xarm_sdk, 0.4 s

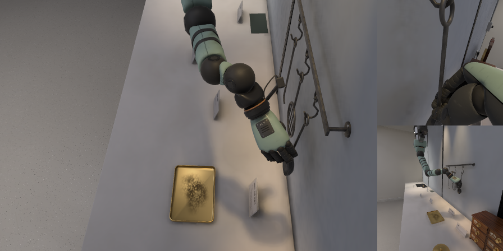R 637 314 358, -4 47 -88, 97 25 8, 0, tips 15 43 124, 21 55 125, 5 55 126, -11 50 122, -29 51 109. Base. Camera 1188 143 1142, -62 -10 -78, -8 99 -6
arm.set_servo_cartesian([636.5, 314.0, 358.0, 174.6, -27.8, 106.9])
arm.set_gripper_position(0)
arm.move_thumb(14.8, 42.6, 123.9)
arm.move_index(21.1, 54.7, 124.8)
arm.move_middle(5.0, 54.5, 125.7)
arm.move_ring(-11.0, 49.5, 121.9)
arm.move_little(-28.8, 50.6, 109.3)
base.move(0.0, 0.0, 0.0)

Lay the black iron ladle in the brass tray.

arm.set_servo_cartesian([634.7, 283.2, 380.2, 177.5, -19.7, 105.7])
arm.move_thumb(18.0, 63.6, 114.7)
arm.move_index(20.2, 43.2, 120.1)
arm.move_middle(5.0, 44.9, 120.9)
arm.move_ring(-11.3, 49.4, 122.0)
arm.move_little(-28.8, 50.5, 109.3)
